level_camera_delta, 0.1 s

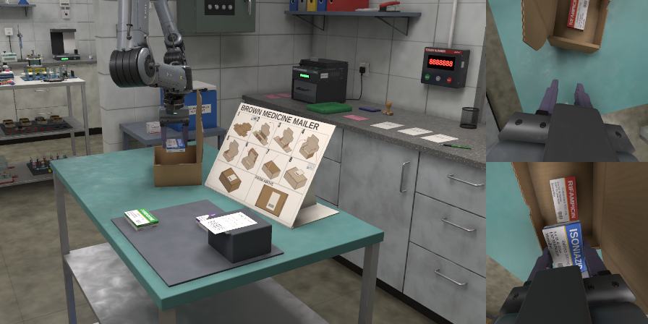R -220 425 1577, 0 100 0, 98 0 20, 59. L -256 385 1889, 6 93 -37, -99 0 -16, 34. Base. Camera 560, 0 29 96, 100 -1 0

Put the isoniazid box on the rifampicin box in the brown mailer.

R497503550500504500497 L500500500 B500500500
